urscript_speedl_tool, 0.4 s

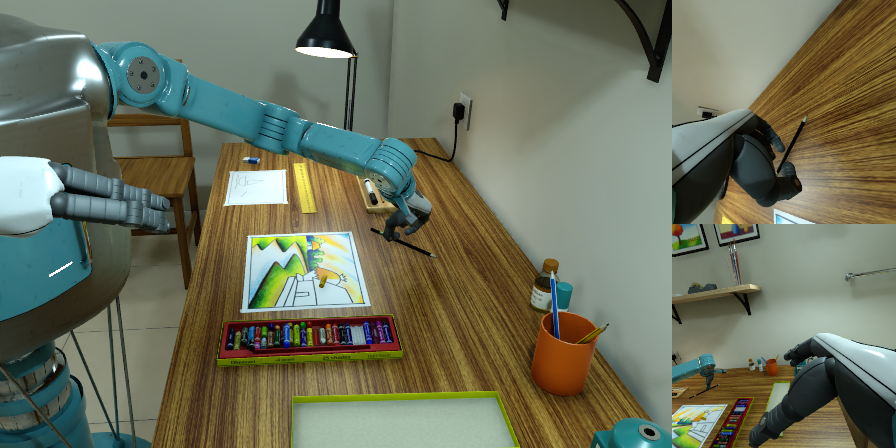R -197 207 404, 24 60 76, 97 -17 -17, 96, tips 15 -12 123, 21 106 124, 4 106 125. L 129 542 976, -27 93 24, -77 -6 -64, 9, tips 18 -30 106, 18 -65 107, 6 -43 74. Camera 591, 0 47 88, 100 -1 0

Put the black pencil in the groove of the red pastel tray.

speedl(in_tool([0.000, 0.000, 0.000, 0.00, 0.00, 0.00]), a=5) # right
rq_move(0) # right
set_thumb([0.000, 0.000, 0.000]) # right
set_index([0.000, 0.000, 0.000]) # right
set_middle([0.000, 0.000, 0.000]) # right
speedl(in_tool([-0.041, -0.115, 0.029, 0.01, -0.37, -0.28]), a=5) # left
rq_move(231) # left
set_thumb([0.000, 0.000, 0.000]) # left
set_index([0.000, 0.000, 0.000]) # left
set_middle([0.000, 0.000, 0.000]) # left
